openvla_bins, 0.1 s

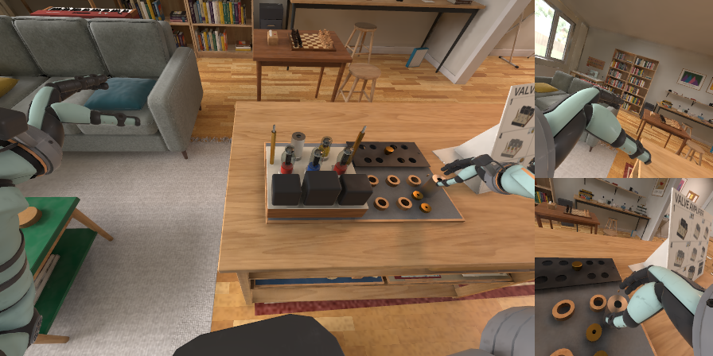R 468 -4 559, -38 30 88, 66 -58 48, 47, tips 12 9 104, 18 69 105, 3 69 105. L -234 -120 326, 61 -36 70, 67 71 -22, 81, tips 13 10 103, 18 -89 104, 3 -89 105. Base. Camera 512, 3 -62 -78

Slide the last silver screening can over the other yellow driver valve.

128 131 131 128 128 128 115 128 128 128 128 128 128 128 128 128 128 128 128 128 128 128 255 128 128 128 128 128 128 128 128 128 128 128 128
